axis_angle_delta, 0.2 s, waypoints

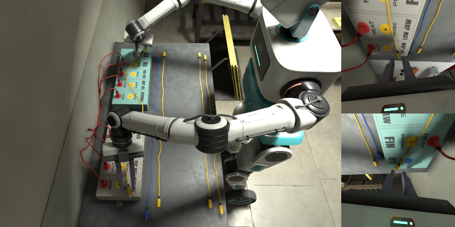R 602 -324 99, 0 -58 -81, 99 -14 10, 27. L 592 393 99, -6 58 -82, -98 -21 -8, 27. Base. Camera 441 661 971, 1 -55 -83, -100 -3 1

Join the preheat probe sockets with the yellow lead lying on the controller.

right position: -0.1 0.0 0.0; rotation: 0.00 0.00 -1.00 2.5
left position: 0.0 0.0 0.0; rotation: -0.94 -0.17 0.31 0.1
base: 0.0 0.0 0.0
